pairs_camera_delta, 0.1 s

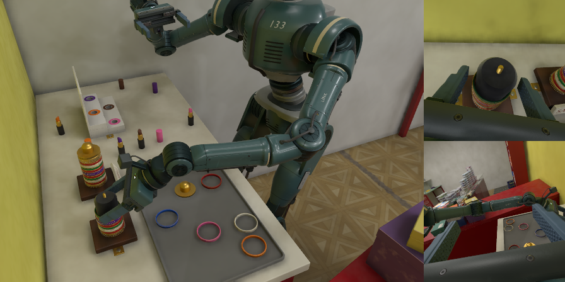R -125 -317 983, 47 57 -67, -88 34 -34, 110. L -243 149 822, -81 52 27, -12 -59 80, 75. Base. Camera 703, 0 -81 -59

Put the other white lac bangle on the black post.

L: position x=+24 y=-5 z=+0 rotation rx=+0.0 ry=+0.0 rz=+0.0
